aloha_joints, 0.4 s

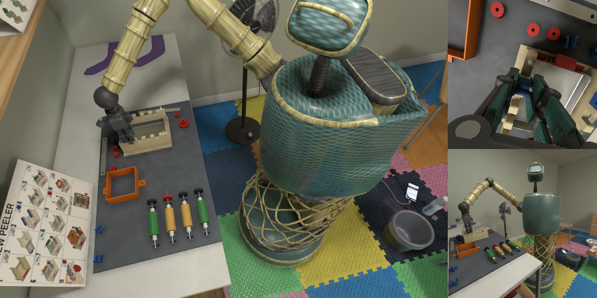R joints 137 27 24 104 -47 -52 33, 740 -241 126, -2 0 -100, 3 -100 0, 23. Torso joints 554. Base. Camera 434 568 1012, -9 -58 -81, -98 20 -4
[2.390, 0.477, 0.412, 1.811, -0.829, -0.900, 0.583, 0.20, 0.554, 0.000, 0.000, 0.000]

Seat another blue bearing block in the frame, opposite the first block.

[2.374, 0.475, 0.411, 1.806, -0.826, -0.892, 0.580, 0.11, 0.554, 0.000, 0.000, 0.000]
